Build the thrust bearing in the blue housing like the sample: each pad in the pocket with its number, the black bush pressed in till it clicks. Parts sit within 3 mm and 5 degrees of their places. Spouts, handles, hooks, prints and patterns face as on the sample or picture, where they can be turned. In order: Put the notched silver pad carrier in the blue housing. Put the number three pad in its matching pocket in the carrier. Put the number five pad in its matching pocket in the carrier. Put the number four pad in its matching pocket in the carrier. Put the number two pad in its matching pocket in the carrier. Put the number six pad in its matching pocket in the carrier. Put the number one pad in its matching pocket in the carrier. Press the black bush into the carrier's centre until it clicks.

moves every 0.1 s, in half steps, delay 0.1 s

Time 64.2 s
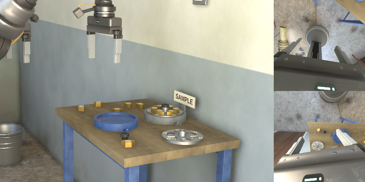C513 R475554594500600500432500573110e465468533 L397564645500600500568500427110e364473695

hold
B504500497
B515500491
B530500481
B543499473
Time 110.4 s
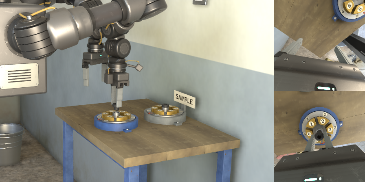C513 R483607663500600500546500411028e507509615 L460596707500600500446500416110e420502746

R498506500500500500490
R500512500
R500514498
R500514500
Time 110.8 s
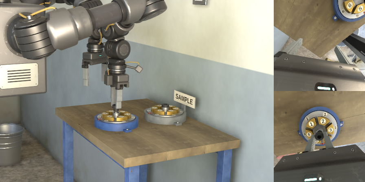C513 R483609663500600500546500411028e507510615 L460596707500600500446500416110e420502746

R500516500
R500516500
R500516500
R500516500
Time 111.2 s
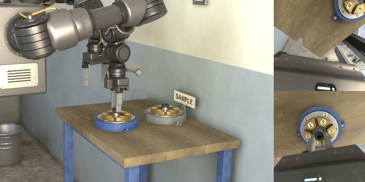C513 R483612663500600500546500411028e508512615 L460596707500600500446500416110e420502746

R500514500
R500516500
R500520500
R500522500
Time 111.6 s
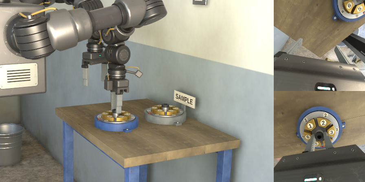C513 R483613663500600500546500411028e508514616 L459596707500600500446500416110e420502746

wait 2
R500516500
R500510500500500500507
R500506500
R500502500
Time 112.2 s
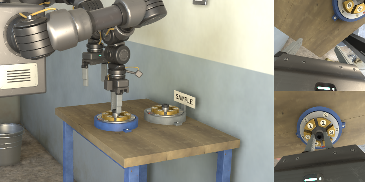C513 R483613663500600500546500411028e508514616 L460596707500600500446500416110e420502746

R500500500
R500498500
R500496500
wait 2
R500500500
hold
L500500500
hold
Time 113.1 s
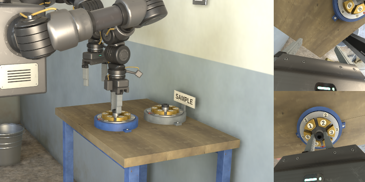C513 R483613663500600500546500411029e508514616 L460596707500600500446500416110e420502746

R500498500500500500515
hold
R500490500
R500478500
R501466494
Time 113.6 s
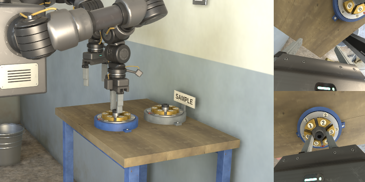C513 R483612663500600500546500411044e508513615 L460596707500600500446500416110e420502746

R508448481
R519438459500500500540
R535438434500500500540
R542446419500500502540
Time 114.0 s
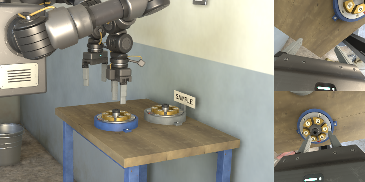C513 R486601657500600500546500411065e509506609 L460596707500600500446500416110e420502746

R543458417500500502538e518464406
R536470428
R525480450498500500500
R514490472
